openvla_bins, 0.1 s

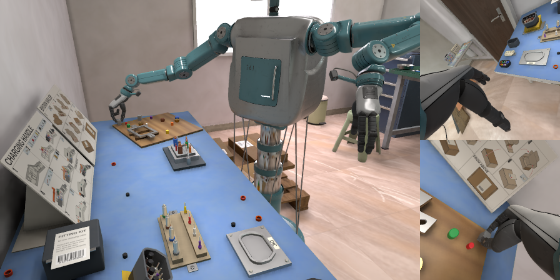R -494 -110 1590, 2 92 39, -88 20 -43, 5, tips 15 33 124, 15 62 125, 6 43 68. L 390 -3 767, 2 92 39, 24 -38 89, 96, tips 15 12 123, 21 -106 124, 4 -106 125. Base. Camera 554, -2 -92 -39

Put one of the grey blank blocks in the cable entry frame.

128 127 128 128 128 128 0 128 128 128 128 128 128 128 128 128 128 128 128 128 128 128 255 128 128 128 128 128 128 128 128 128 128 128 128
